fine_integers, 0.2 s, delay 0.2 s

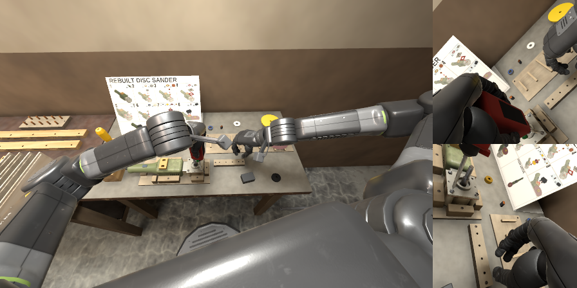R 357 -221 113, 0 0 -100, 82 57 1, 13, tips 15 33 125, 24 61 126, 7 61 125, -9 41 66, -21 39 59. L 352 -55 229, 1 1 -100, -89 45 -1, 36, tips 15 -20 124, 20 -71 125, 5 -71 125, -12 -70 121, -28 -67 109. Base. Head -17 53. Camera 65 -24 641, 56 -18 -81, -30 -95 0
35687,-22100,11255,14511,27854,87,1292,1499,3298,12469,2371,6074,12600,676,6108,12543,-948,4079,6600,-2139,3896,5948,35241,-5518,22851,-16369,26614,38,3601,1456,-2013,12419,2050,-7091,12544,502,-7137,12547,-1243,-7012,12101,-2767,-6719,10903,0,0,0,-3036,9335

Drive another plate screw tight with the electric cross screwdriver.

35688,-22095,11247,14507,27850,84,1328,1504,3315,12471,2371,6132,12602,675,6113,12540,-949,4081,6611,-2119,3896,5927,35646,-5650,23982,-16027,26827,69,2047,1729,-5720,11088,2044,-5191,12011,500,-6119,12251,-1198,-6324,11877,-2762,-6716,10905,-4,10,4,-3027,9326
